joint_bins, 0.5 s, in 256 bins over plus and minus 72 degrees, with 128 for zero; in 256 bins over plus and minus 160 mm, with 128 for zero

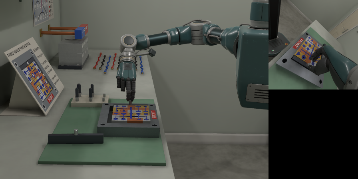R joints 89 59 -98 88 129 -74 -86, 502 -209 947, 1 4 -100, -27 96 4, 17, tips 15 30 125, 23 62 125, 7 62 126, -10 43 56, -22 41 51. Torso joints 694. Base. Camera 162 1100 1382, 23 -93 -29, -97 -25 2

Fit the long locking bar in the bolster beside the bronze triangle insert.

130 97 127 114 130 136 141 96 128 123 128 128 133 128 127 134 128 128 127 133 128 127 132 127 128 128 128
